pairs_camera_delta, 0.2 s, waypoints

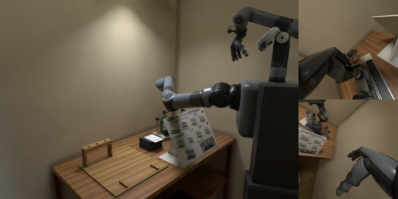R 540 -254 1225, 36 93 3, -11 1 99, 96, tips 17 -13 122, 29 106 123, 6 107 125, -18 107 121. L 185 63 1604, 1 98 22, -83 13 -55, 15, tips 17 -32 123, 25 -65 124, 6 -62 124, -14 -43 56. Base. Camera 653, -1 -97 -23

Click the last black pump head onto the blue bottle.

R: position x=+0 y=+0 z=+0 thumb thumb_x=+0 thumb_y=+0 thumb_z=+0 index index_x=+0 index_y=+0 index_z=+0 middle middle_x=+0 middle_y=+0 middle_z=+0 ring ring_x=+0 ring_y=+0 ring_z=+0 | L: position x=+1 y=+3 z=+1 rotation rx=-1.4 ry=+0.5 rz=-2.1 grip=-15 thumb thumb_x=+1 thumb_y=-7 thumb_z=-2 index index_x=+0 index_y=+4 index_z=-1 middle middle_x=+0 middle_y=+3 middle_z=-1 ring ring_x=+0 ring_y=+0 ring_z=+0 | base forward=+0 left=+0 turn_left=+0.0
